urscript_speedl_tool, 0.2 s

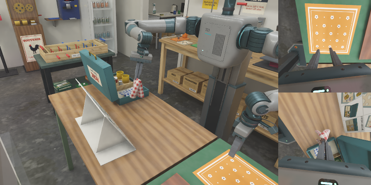R -4 513 1119, -17 99 -1, -98 -17 -6, 3. L 431 624 612, -5 100 7, -73 1 -68, 42. Base. Camera 1526, 1 48 88, 100 -2 0

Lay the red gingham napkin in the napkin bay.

speedl(in_tool([-0.158, 0.170, 0.004, -0.12, 0.10, -0.67]), a=5) # right
rq_move(244) # right
speedl(in_tool([0.000, 0.000, 0.000, 0.00, 0.00, 0.00]), a=5) # left
rq_move(171) # left
set_base([0.000, 0.000, 0.00])
